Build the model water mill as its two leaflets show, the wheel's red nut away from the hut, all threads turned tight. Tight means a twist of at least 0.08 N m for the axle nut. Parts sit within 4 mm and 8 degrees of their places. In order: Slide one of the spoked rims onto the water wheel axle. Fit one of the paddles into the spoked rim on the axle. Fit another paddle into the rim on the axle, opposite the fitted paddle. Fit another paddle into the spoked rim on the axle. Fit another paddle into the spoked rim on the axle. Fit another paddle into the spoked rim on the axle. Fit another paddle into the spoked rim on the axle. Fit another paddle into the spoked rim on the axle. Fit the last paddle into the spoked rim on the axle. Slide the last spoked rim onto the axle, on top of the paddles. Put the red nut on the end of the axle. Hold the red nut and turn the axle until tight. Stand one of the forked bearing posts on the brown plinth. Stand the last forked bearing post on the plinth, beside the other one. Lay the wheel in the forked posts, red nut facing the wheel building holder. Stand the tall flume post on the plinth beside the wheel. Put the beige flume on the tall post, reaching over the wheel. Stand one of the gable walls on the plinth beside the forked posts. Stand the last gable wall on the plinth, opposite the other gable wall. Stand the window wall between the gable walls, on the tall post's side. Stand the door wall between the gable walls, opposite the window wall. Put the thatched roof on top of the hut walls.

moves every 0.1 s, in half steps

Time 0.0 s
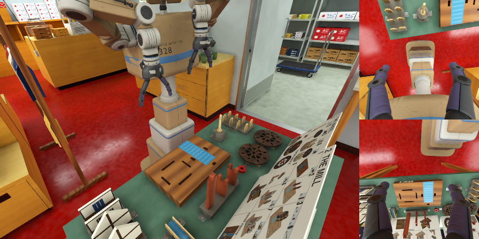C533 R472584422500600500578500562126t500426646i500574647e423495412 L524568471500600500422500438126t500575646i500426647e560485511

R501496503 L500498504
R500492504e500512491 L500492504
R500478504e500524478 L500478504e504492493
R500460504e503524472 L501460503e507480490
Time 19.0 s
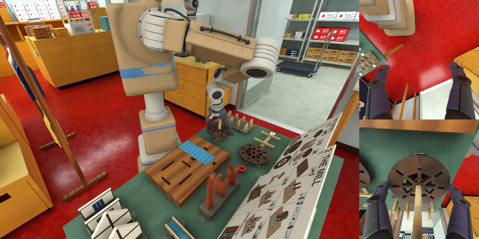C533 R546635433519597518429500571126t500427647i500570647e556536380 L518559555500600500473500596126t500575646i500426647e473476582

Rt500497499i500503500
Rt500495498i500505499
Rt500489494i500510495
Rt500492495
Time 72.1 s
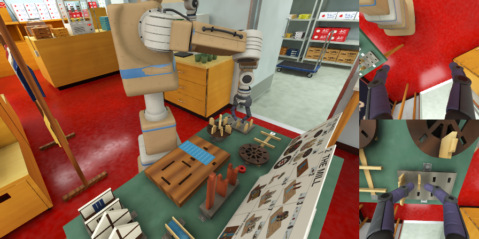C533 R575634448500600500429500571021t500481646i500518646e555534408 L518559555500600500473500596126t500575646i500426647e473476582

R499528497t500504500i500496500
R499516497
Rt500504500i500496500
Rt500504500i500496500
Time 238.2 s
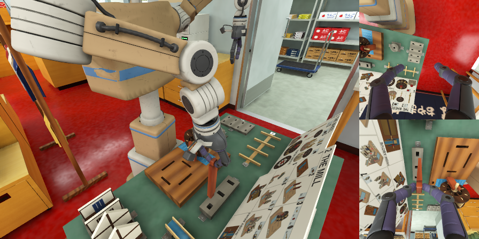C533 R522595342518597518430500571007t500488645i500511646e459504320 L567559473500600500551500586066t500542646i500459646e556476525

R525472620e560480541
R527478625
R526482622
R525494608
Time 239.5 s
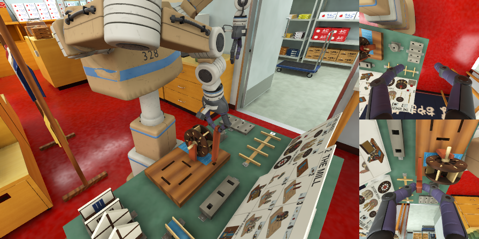C533 R531595380518597517429500571007t500488645i500511646e480505335 L567559473500600500551500586066t500542646i500459646e556476525

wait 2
R498508504500502500500
R499518506
R497514505
R497504501
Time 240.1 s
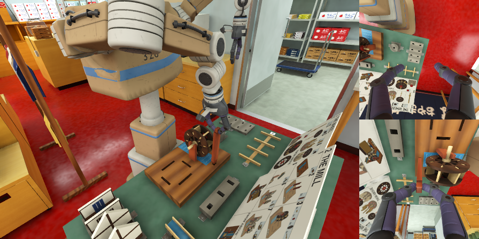C533 R531598380518597517430500571007t500488645i500511646e481507336 L567559473500600500551500586066t500542646i500459646e556476525

R497500501
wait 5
R496498498
hold
hold
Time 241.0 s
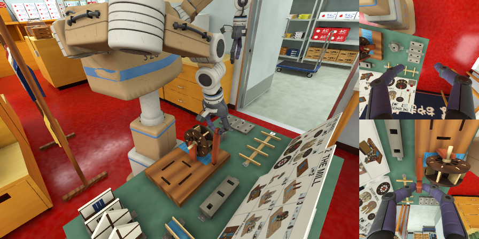C533 R531599380518597517430500571007t500488645i500511646e481507336 L567559473500600500551500586066t500542646i500459646e556476525

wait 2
R496500498
R496502498
R496504498
R498506499
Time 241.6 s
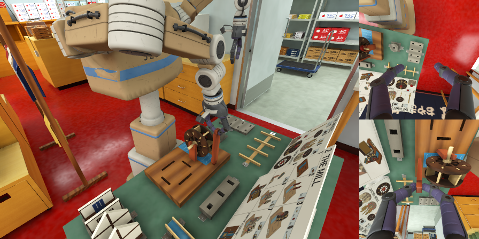C533 R531599380518597517430500571007t500488645i500511646e481507336 L567559473500600500551500586066t500542646i500459646e556476525

R497506501
R497506501
R496506500
hold
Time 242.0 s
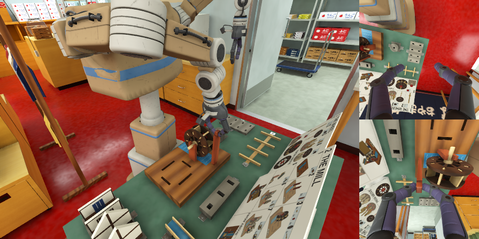C533 R531601380518597517430500571007t500488645i500511646e482509336 L567559473500600500551500586066t500542646i500459646e556476525

hold
hold
R498502499
R499508497
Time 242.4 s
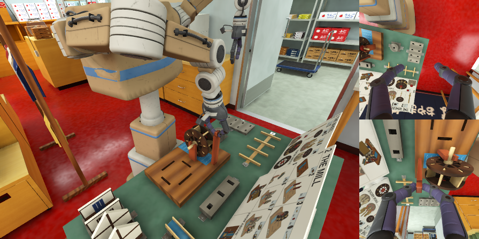C533 R531602380518597517430500571007t500488645i500511646e482509336 L567559473500600500551500586066t500542646i500459646e556476525

R499508497
R499506497t500509496i500487495
Rt500503499i500496499
Rt500499500i500501500
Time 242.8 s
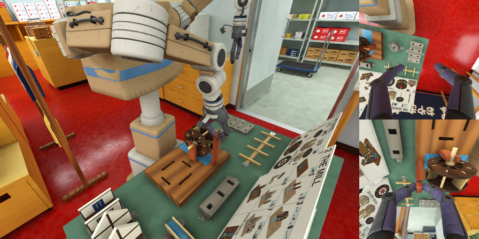C533 R532603380518597517430500571007t500488646i500512646e482510336 L567559473500600500551500586066t500542646i500459646e556476525

Rt500497500i500503500
Rt500495500i500505500
Rt500491500i500509500
hold
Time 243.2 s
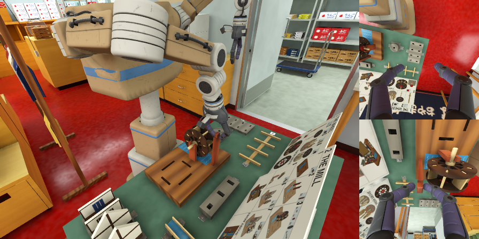C533 R532604380518597517430500571019t500482646i500517646e482510336 L567559473500600500551500586066t500542646i500459646e556476525

hold
R496494500
R496476500e499482502
R496456498t500493500i500507500e496470500
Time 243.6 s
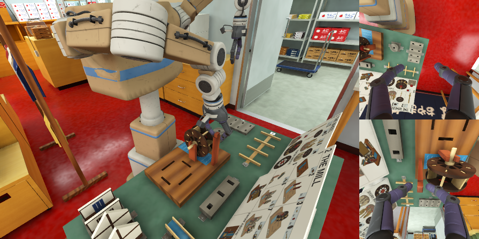C533 R532602380518597517430500571028t500477646i500522646e482509336 L567559473500600500551500586066t500542646i500459646e556476525

R497448494t500489500i500511500e489466494
R493454483502504501500e485474490
R483472455502516505500e474482477
R472492424503528508500
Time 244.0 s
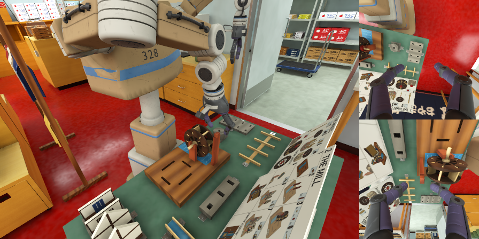C533 R530593376518597517433499575049t500467646i500532646e478503333 L567559473500600500551500586066t500542646i500459646e556476525

R462512401504546514500
R455526393504562518500
R450538397501572519500
R449544399500578518500
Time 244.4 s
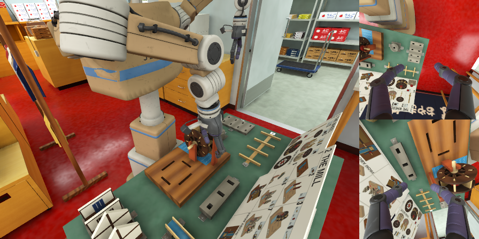C533 R522599354513598513470491595050t500466646i500533646e468507324 L567559473500600500551500586066t500542646i500459646e556476525

R448546400498580517500e466526475
R448550402496582516500
R446552406494580515500
R446556406493578512500
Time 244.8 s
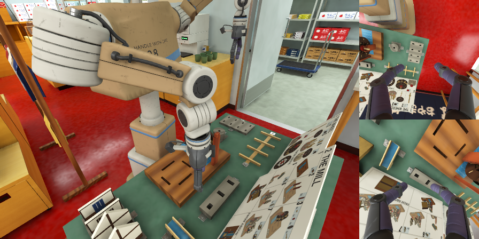C533 R511610333507600506529493595050t500466646i500533646e460513319 L567559473500600500551500586066t500542646i500459646e556476525

R446556409494572511500
R447558411495564509500
R455556422495546506500
R463554437495530504500
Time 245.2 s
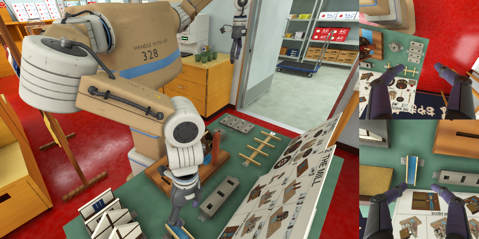C533 R500622315501600501568498573050t500466646i500533646e454521316 L567559473500600500551500586066t500542646i500459646e556476525

R477546466
R492534489498504499500
R498520499
hold
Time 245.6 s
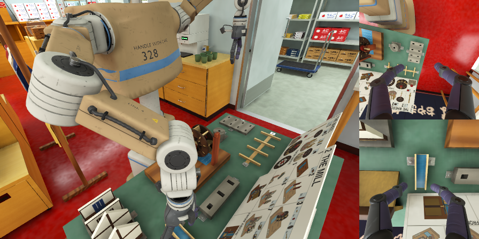C533 R497630310500600500573500569050t500466646i500533646e454527317 L567559473500600500551500586066t500542646i500459646e556476525

R499498502
R499498502
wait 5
R498496504
hold
hold
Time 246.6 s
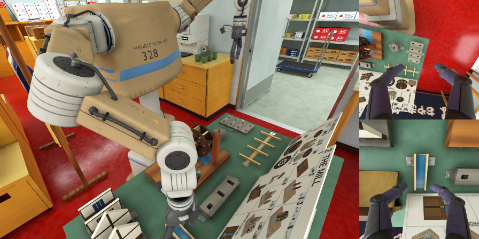C533 R497631310500600500573500569050t500466646i500533646e454527317 L567559473500600500551500586066t500542646i500459646e556476525

hold
R500510504500498500500e517506507
R500526509e524514510
R500534509500496500500e519524512
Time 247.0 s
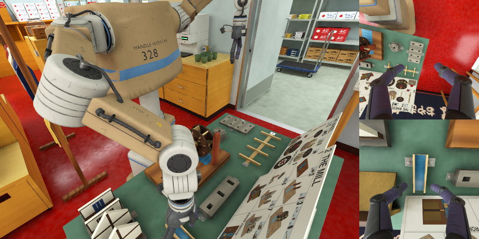C533 R498635311500600500572500570050t500466646i500533646e456528318 L567559473500600500551500586066t500542646i500459646e556476525

R499534506e514526512
R500532504
R498528504t500504500i500496500
R499516502
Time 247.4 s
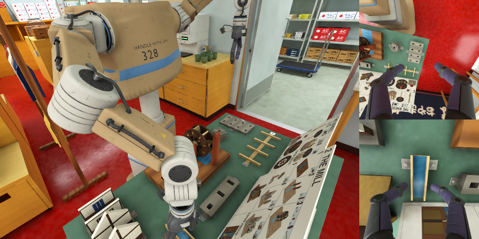C533 R498642311500600500571500570047t500468646i500531646e458533320 L567559473500600500551500586066t500542646i500459646e556476525

R499504502t500505500i500496500
Rt500504500i500496500
Rt500504500i500496500
Rt500504500i500496500
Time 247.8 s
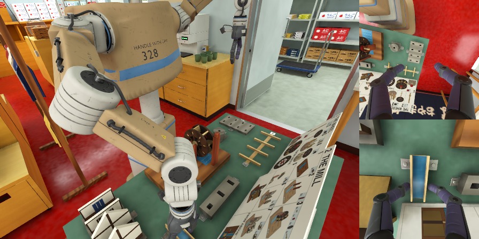C533 R498642311500600500571500570037t500474646i500527646e458533320 L567559473500600500551500586066t500542646i500459646e556476525

Rt500504500i500496500
Rt500504500i500496500
Rt500504500i500496500
Rt500502499i500496499
Rt500507498i500489497
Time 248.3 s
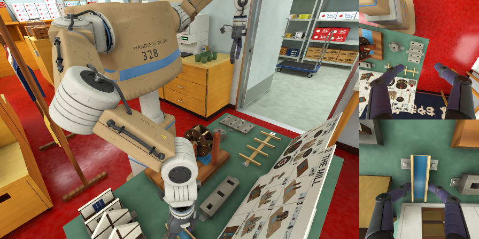C533 R498642311500600500571500570031t500477646i500524647e458533320 L567559473500600500551500586066t500542646i500459646e556476525

Rt500512496i500482494
Rt500513496i500481494
Rt500513495i500481493
hold
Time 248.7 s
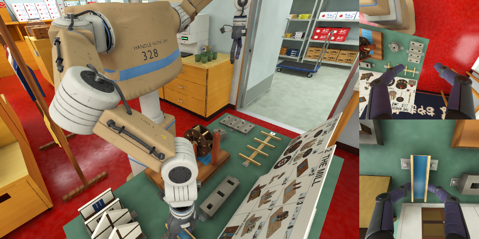C533 R498642311500600500571500570028t500478645i500523646e458533320 L567559473500600500551500586066t500542646i500459646e556476525

R497482501t500513496
R497468501
R499458502
R499454506
